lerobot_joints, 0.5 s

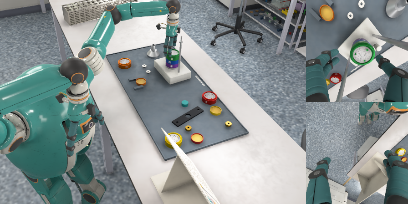R joints -12 146 63 97 -36 100 141, 319 -191 367, 0 0 -100, 1 100 0, 126, tips 0 -75 146, 12 74 147, -12 74 147. L joints 115 129 -100 87 -79 98 76, 238 669 173, 0 0 -100, -9 100 0, 90, tips 0 55 146, 12 -52 147, -12 -52 147. Torso joints 472. Base. Camera 805 -742 1108, -32 69 -65, 90 44 1
{"right_j1.pos": -12.1, "right_j2.pos": 145.7, "right_j3.pos": 62.5, "right_j4.pos": 97.1, "right_j5.pos": -35.9, "right_j6.pos": 99.8, "right_j7.pos": 141.2, "right_grip.pos": 100, "right_thumb_x.pos": 0.0, "right_thumb_y.pos": -74.9, "right_thumb_z.pos": 145.6, "right_index_x.pos": 11.5, "right_index_y.pos": 73.6, "right_index_z.pos": 146.7, "right_middle_x.pos": -11.5, "right_middle_y.pos": 73.6, "right_middle_z.pos": 146.7, "left_j1.pos": 114.6, "left_j2.pos": 128.7, "left_j3.pos": -99.9, "left_j4.pos": 87.1, "left_j5.pos": -79.5, "left_j6.pos": 98.3, "left_j7.pos": 75.8, "left_grip.pos": 71, "left_thumb_x.pos": 0.0, "left_thumb_y.pos": 54.9, "left_thumb_z.pos": 145.5, "left_index_x.pos": 11.5, "left_index_y.pos": -51.8, "left_index_z.pos": 146.5, "left_middle_x.pos": -11.5, "left_middle_y.pos": -51.7, "left_middle_z.pos": 146.6, "t1.pos": 471.7, "forward.pos": 0.0, "left.pos": 0.0, "turn_left.pos": 0.0}

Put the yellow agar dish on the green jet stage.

{"right_j1.pos": -12.1, "right_j2.pos": 145.7, "right_j3.pos": 62.5, "right_j4.pos": 97.1, "right_j5.pos": -35.9, "right_j6.pos": 99.8, "right_j7.pos": 141.2, "right_grip.pos": 100, "right_thumb_x.pos": 0.0, "right_thumb_y.pos": -74.9, "right_thumb_z.pos": 145.6, "right_index_x.pos": 11.5, "right_index_y.pos": 73.6, "right_index_z.pos": 146.8, "right_middle_x.pos": -11.5, "right_middle_y.pos": 73.6, "right_middle_z.pos": 146.8, "left_j1.pos": 115.5, "left_j2.pos": 129.3, "left_j3.pos": -96.3, "left_j4.pos": 100.3, "left_j5.pos": -77.5, "left_j6.pos": 100.4, "left_j7.pos": 96.7, "left_grip.pos": 70, "left_thumb_x.pos": 0.0, "left_thumb_y.pos": 53.4, "left_thumb_z.pos": 145.5, "left_index_x.pos": 11.5, "left_index_y.pos": -51.8, "left_index_z.pos": 146.7, "left_middle_x.pos": -11.5, "left_middle_y.pos": -51.7, "left_middle_z.pos": 146.7, "t1.pos": 471.6, "forward.pos": -0.1, "left.pos": 0.1, "turn_left.pos": 0.0}
